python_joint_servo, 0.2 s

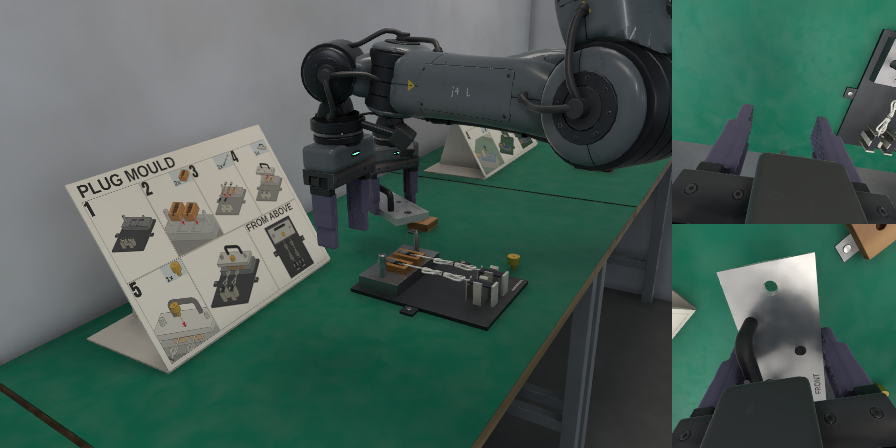R joints 2 -3 -24 83 18 -84 36, 410 -94 106, 1 0 -100, -49 -87 0, 70. L joints -22 14 -17 121 42 -98 -21, 283 241 197, 0 0 -100, 0 -100 0, 60. Torso joints 672. Base. Camera -152 824 489, 57 -74 -36, -81 -59 -6
right.servo_j([0.029, -0.044, -0.420, 1.440, 0.312, -1.474, 0.627])
right.gripper.move(0.070)
left.servo_j([-0.380, 0.237, -0.305, 2.111, 0.741, -1.710, -0.363])
left.gripper.move(0.060)
torso.move(0.672)
base.move(0.000, 0.000, 0.000)

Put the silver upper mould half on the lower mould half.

right.servo_j([0.010, -0.059, -0.502, 1.462, 0.501, -1.484, 0.834])
right.gripper.move(0.056)
left.servo_j([-0.380, 0.237, -0.306, 2.111, 0.741, -1.709, -0.364])
